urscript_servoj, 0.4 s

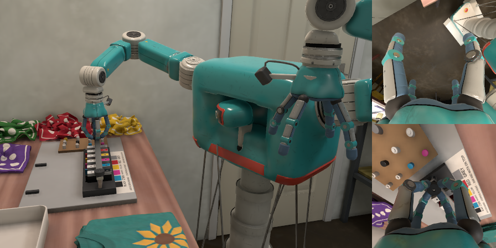R joints 79 102 -87 121 -83 72 140, 354 -444 88, -1 -1 -100, 27 96 -1, 21, tips 0 -17 123, 18 0 123, 0 17 123, -17 0 123. L joints 100 94 -61 124 -57 104 -32, 317 333 301, 1 1 -100, 0 -100 -1, 126, tips 0 73 123, 73 0 123, 0 -73 123, -73 0 123. Torso joints 380. Base. Camera 817 598 488, -62 -73 -30, -77 64 3
servoj([1.3826, 1.7763, -1.5221, 2.1192, -1.4420, 1.2539, 2.4488]) # right
rq_move(213) # right
set_thumb([0.000, -0.017, 0.123]) # right
set_index([0.018, 0.000, 0.123]) # right
set_middle([0.000, 0.017, 0.123]) # right
set_ring([-0.017, 0.000, 0.123]) # right
servoj([1.7482, 1.6492, -1.0719, 2.1706, -0.9926, 1.8092, -0.5645]) # left
rq_move(0) # left
set_thumb([0.000, 0.073, 0.123]) # left
set_index([0.073, 0.000, 0.123]) # left
set_middle([0.000, -0.073, 0.123]) # left
set_ring([-0.073, 0.000, 0.123]) # left
set_torso([0.380])
set_base([0.000, 0.000, 0.0000])

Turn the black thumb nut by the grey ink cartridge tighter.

servoj([1.3796, 1.7766, -1.5197, 2.1202, -1.4427, 1.2536, 2.4098]) # right
rq_move(238) # right
set_thumb([0.000, -0.018, 0.123]) # right
